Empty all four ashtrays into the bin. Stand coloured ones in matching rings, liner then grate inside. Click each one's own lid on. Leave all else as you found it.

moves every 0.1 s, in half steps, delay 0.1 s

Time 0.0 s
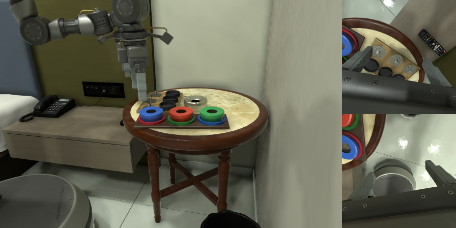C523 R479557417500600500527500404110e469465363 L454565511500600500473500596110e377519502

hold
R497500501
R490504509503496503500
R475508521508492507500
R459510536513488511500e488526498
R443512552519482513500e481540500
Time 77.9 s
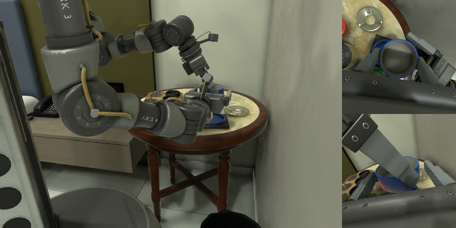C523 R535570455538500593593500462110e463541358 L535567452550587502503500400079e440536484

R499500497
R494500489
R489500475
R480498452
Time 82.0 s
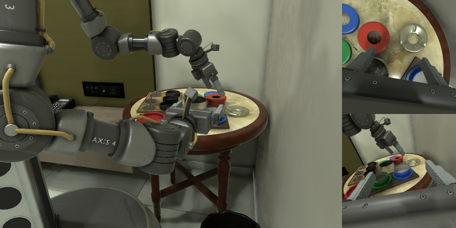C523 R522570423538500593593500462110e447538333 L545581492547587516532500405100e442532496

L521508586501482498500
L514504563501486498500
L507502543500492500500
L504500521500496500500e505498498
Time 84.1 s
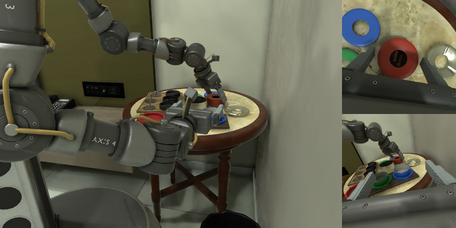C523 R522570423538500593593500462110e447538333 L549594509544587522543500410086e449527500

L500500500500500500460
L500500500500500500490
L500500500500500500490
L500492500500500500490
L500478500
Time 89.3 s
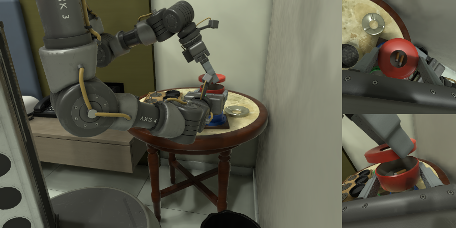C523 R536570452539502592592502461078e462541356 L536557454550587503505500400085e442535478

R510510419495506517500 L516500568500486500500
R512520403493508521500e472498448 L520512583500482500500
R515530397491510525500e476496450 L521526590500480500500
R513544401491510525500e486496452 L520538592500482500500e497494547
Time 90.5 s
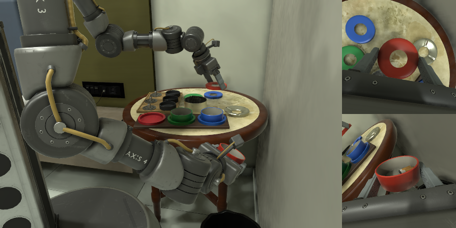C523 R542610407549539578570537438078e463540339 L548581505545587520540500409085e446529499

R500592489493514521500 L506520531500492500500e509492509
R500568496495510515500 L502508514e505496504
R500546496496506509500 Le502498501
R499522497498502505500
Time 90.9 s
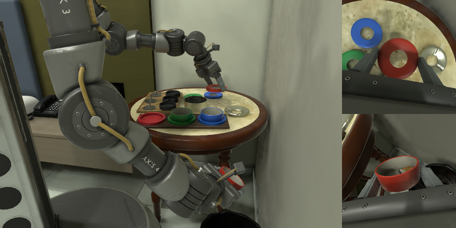C523 R542625405549547573561542432078e473540345 L549583510544587521544500410085e447528501

hold
L500500500
hold
R500500500501502503500 L500502500
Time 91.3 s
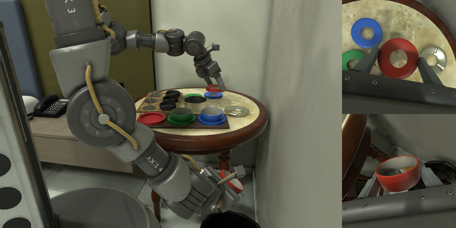C523 R542626405549548573560542432078e474540345 L549583509544587521544500410085e447528500

R502500501512512516500 L501512498
R500498500526524535500 L500526500
R499498502540540559500 L500540500
R499500502552550575500 L500548500
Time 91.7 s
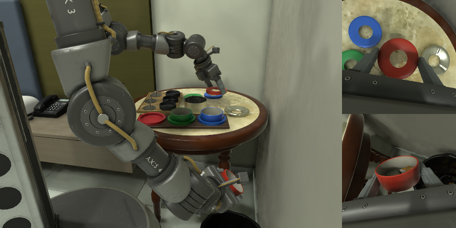C523 R542626405549548572535565433078e473540347 L549589509544587521544500410085e448528500

R500500500559556585500 L500548500
R500498500559556585500 L500540500503500499500
R500498500558556587500 L498532499
R499500502559556585500 L498524499
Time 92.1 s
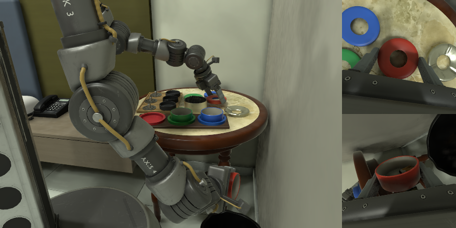C523 R542626405549548573463587467078e475540352 L549597509545587522544500410085e450527500

R500500500559558585500 L500518500
R500500500556554582500 L500512500498500499511
R500498500549546572500
R502498501538538556500
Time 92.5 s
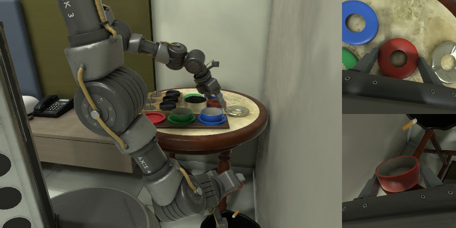C523 R542626405549548573417552521078e477540356 L549600509545587521543500410086e451527499

R499500502521522531500
R500500500 L500500500
hold
R501500498497498497500
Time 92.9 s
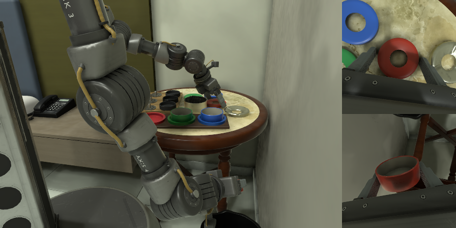C523 R542626405550548573414538534078e477540357 L549600509545587521544500410096e451527499

R500498500487486481500 L500492500
R500498500472472459500 L500480500e494504499
R499500497459460438500 L500464500e488506501
R498500499450452425500 L501452498500502500500e489504506
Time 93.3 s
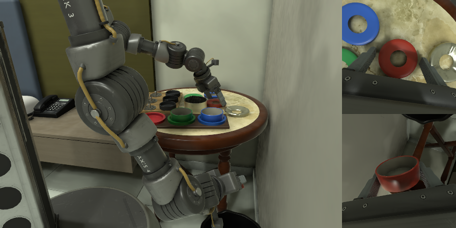C523 R542626405549548573420558516078e476540356 L549598509545587521544500410096e450527499

R500500500444446418500 L501436498e487504510
R500496500444446418500 L499426493500502500500e487504505
R498486499448448420500 L496422485500504500500e489506500
R499468502450448419500 L493420475500506500500e492506492
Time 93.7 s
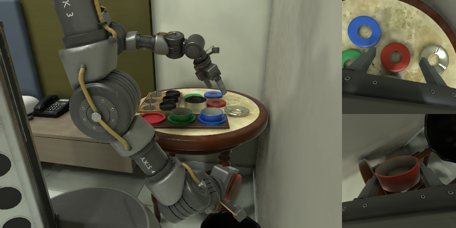C523 R542625405549547573477588458078e473541351 L548582508545587521542500409096e446529500

R501440503457448415500 L490426463500508500500e495510482
R499416506462448413500 L489436451500510500500e496512474
R497400516464450412500 L487448440500512500500e495512467
R496392524467454411500 L486456433500514500500
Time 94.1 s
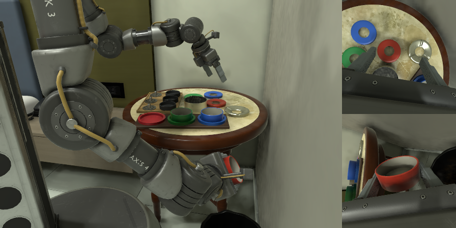C523 R542609407548540578547563439078e462541344 L546568498547587517535500406096e445531496

R495390535471460413500 L483464425499516502500
R494396543475464417500 L483468425502516501500
R495402557486472433500e484500497 L483470425500516500500
R492412568495480452500 L481474424500516500500
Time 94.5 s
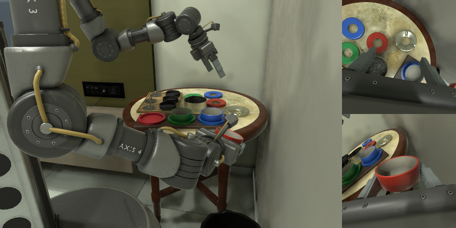C523 R540588416546526585585512450078e456540339 L542560482548587512524500403096e443533488

R490424581505488469500 L482478422500516500500
R489434589512490479500 L481482419500516500500
R488448597516492488500 L482490418499516502500
R486462601517492492500 L482494422499516502500
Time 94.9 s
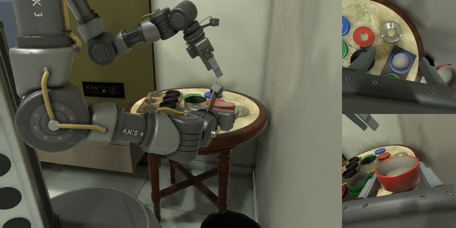C523 R538574434543513589590500457078e456541347 L538557466549587507513500401096e442535481

R487474599517492492500 L484498432500514500500
R488484591514492493500 L486498443500512500500
R490492568511496496500 L491500461498508499500
R493496545507498499500 L494500473497506501500
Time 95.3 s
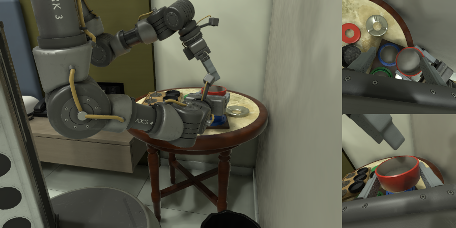C523 R536570453539501592592500461078e461541358 L536556454550587502504500400096e442535478

R496498520503498499500 L498500486
hold
R501500498
hold
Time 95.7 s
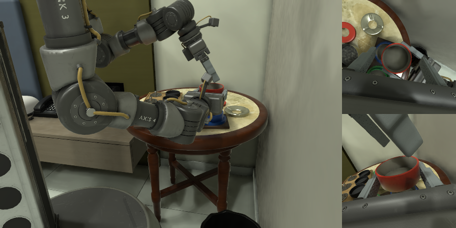C523 R535569455538500592592500462078e462541360 L535556452549587501503500400096e442536476

R500500500 L499502502
L500510500
L500522500
L499532502
L497538501
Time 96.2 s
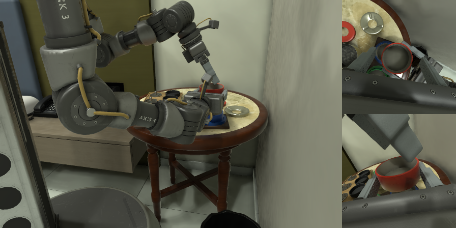C523 R535570455538500592592500462078e462541360 L535559452549587501503500400096e442535480

L498536499
L500528500
L500518500
L500512500
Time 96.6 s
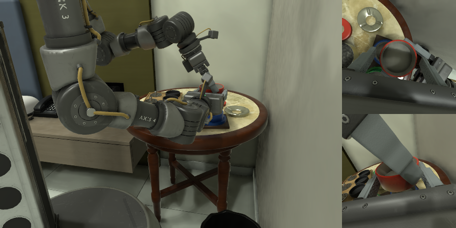C523 R535570455538500592592500462078e462541360 L535566452549587501503500400096e441535485

hold
hold
hold
L498500499501500498460
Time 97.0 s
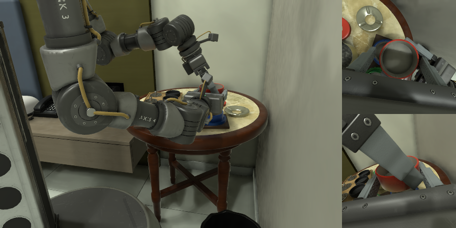C523 R535570455538500592592500462078e462541360 L535567452549587501503500400096e441535485

L500500500501500498460
L500500500500500500460
L500500500499500502460
L500500500500500500490
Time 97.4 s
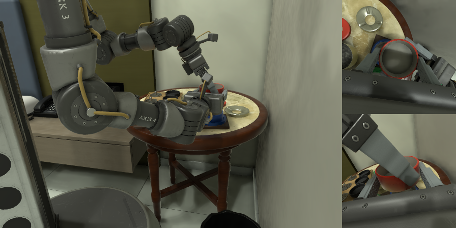C523 R535570455538501592592500462078e462541360 L535567452550587501503500400078e442535486

L500498500500500500490
R500500500500500500532 L500500500500500500490
L500500500
hold
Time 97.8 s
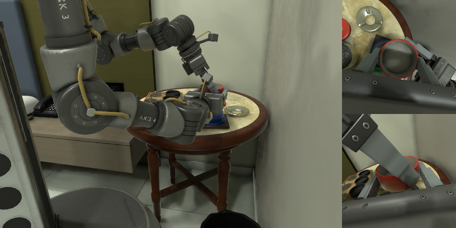C523 R535570455538501592592500462080e462541360 L535568452550587501503500400078e442535486

R500498500
hold
hold
R496500494
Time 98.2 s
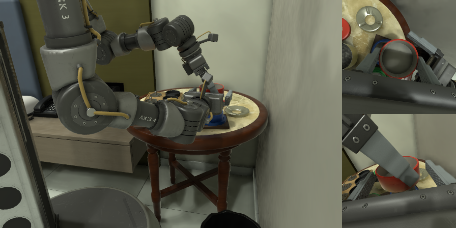C523 R535569455538500592592500462110e462541360 L535568452550587501503500400078e442534486

R492500483
R486500463
R476500441
R467500422 L493500501
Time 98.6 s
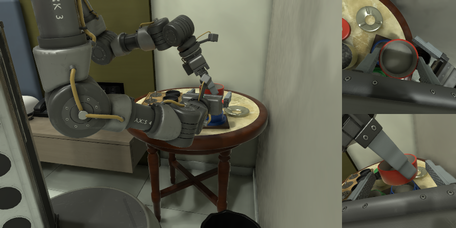C523 R532570448538501592592500462110e458541354 L535568452550587501503500400078e442534486

R461500411e452494440 L482502505500496500500
R463500410 L463506510500492500500
R465500417 L442512518500490500500
R471500432 L422518522500486500500
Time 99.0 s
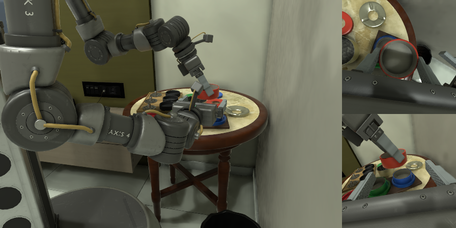C523 R525570429538501592592500462110e448539341 L528569454550587504508500400078e436535491

R481498454503500499500 L413520525500482500500
R489500475 L405524528500482500500
R497500492 L406524529500482500500
L405522528500482500500
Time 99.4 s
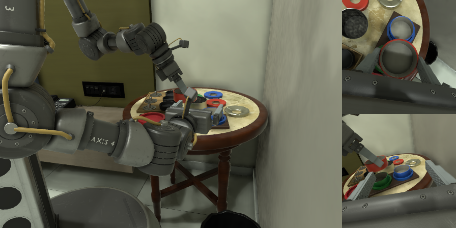C523 R522570423538500592592500462110e445538336 L509573460549586510520500402078e428531510

L403522527499482502500
L407522527499482502500
L415522524499484502500
L432518520502488501500e548452541
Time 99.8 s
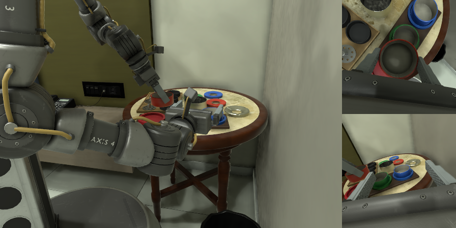C523 R522569423538500592592500462110e446538336 L490578465548587516533499406078e435518528

L453512512501492503500e533472519
L473506508502494501500e518486508
Le504496502
hold
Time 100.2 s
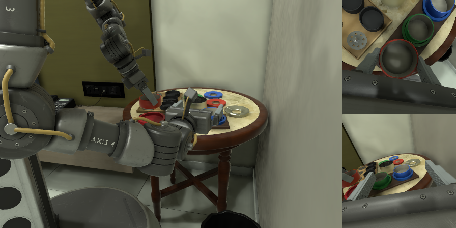C523 R522569423538500592592500462110e446538336 L483580467546587519537500407078e441513531

hold
hold
L501510498
L501522498
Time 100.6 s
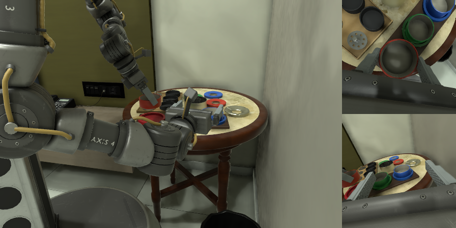C523 R522570423538500592592500462110e446538336 L483580467546587519537500407078e441513530

L503534499
L500540500
L499538502
L499532502
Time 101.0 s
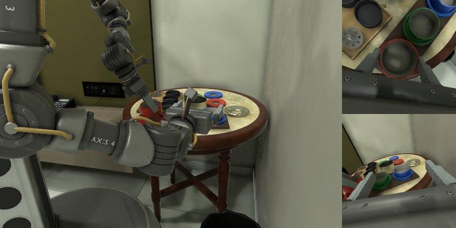C523 R522570423538500592592500462110e446538336 L483588467547586519537500407078e448511528

L498526499
L498520499
L499514502
L500508500500500500511
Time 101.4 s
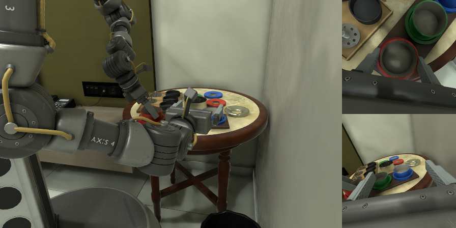C523 R522570423538500592592500462110e446538336 L483593467546587519537500407078e451511526

L500504500
hold
hold
L500498500
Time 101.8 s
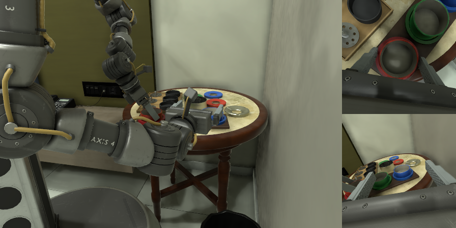C523 R522570423538500592592500462110e446538336 L483593467546587519537500407089e452511526

L500488500
L500474500
L501450503
L504434511500496500460
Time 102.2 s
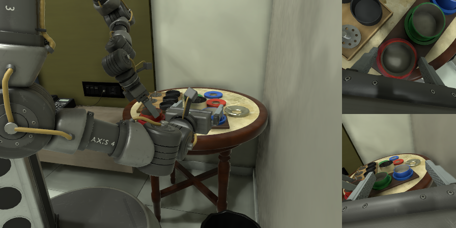C523 R522570423538500592592500462110e446538336 L483588467546587519537500407089e447512528

L519444541500490500460
L534466572498486499460
L543488591498484499460
L546502595500482500461
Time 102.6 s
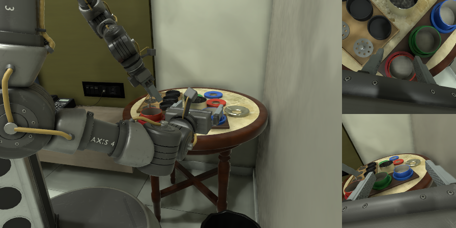C523 R522570423538500592592500462110e446538336 L489580480544587522545500411051e424517532

L542510588501482498500e427530477
L537510580501484498500e453522477
L529506559501488498500e476514485
L520504539e490508489
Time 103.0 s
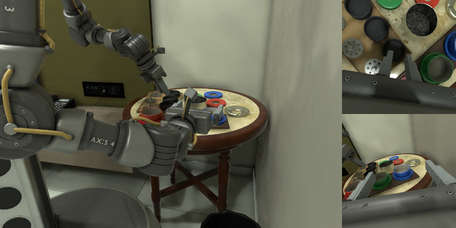C523 R522570423538500592592500462110e446538336 L496582496541587527555500416026e411523527

L510502517e499502497
L504498506501498498500e502498501
Le503498503
L500500500
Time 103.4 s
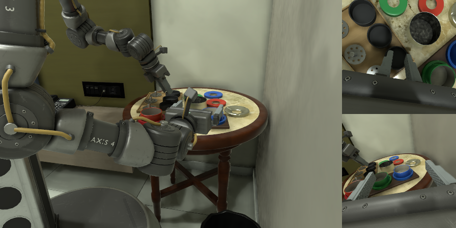C523 R522570423538500592592500462110e445539336 L497582498541587528556500417026e411524526

hold
hold
L498514499
L496528498
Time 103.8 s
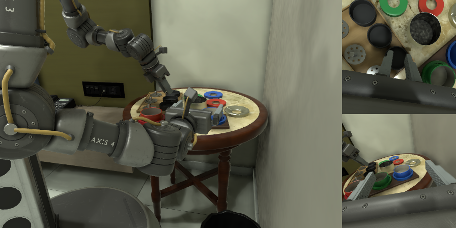C523 R522570423538500592592500462110e445539336 L497583498542587528556500417026e412523527

L498544499
L500550500
L499548502
L498538499
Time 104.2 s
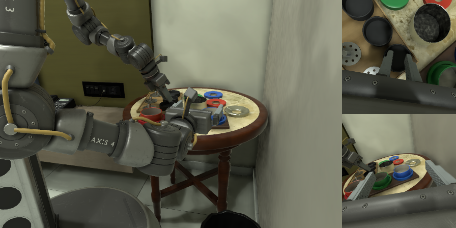C523 R522570423538500592592500462110e445539336 L497593498541587528556500417026e417521529

L498524499
L500514500500500500513
L500506500
hold
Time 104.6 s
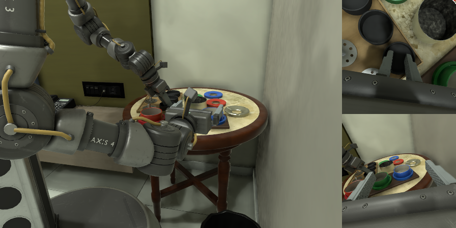C523 R522570423538500592592500462110e445539336 L497597498541587528556500417029e418521529

hold
L500498500500500500507
L500486500
L502468496500502500500
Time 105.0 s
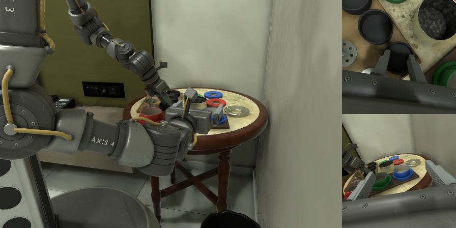C523 R522570423538500592592500462110e445539336 L497596498541587528556500417039e417521529

L512446488500506500500
L527432475499510502500
L551442455500516500500
L571464438500524500500
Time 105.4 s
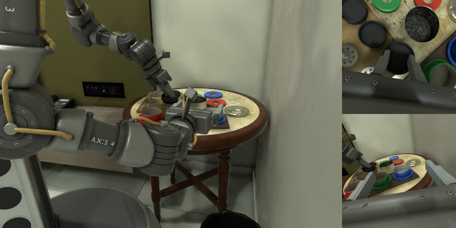C523 R522569423538500592592500462110e445539336 L502584493543587524550500413039e417525525

R501500498 L586484429500528500500
L586496424500528500500e570520441
L587498422500530500500e576510446
L584500423500530500500e577504449
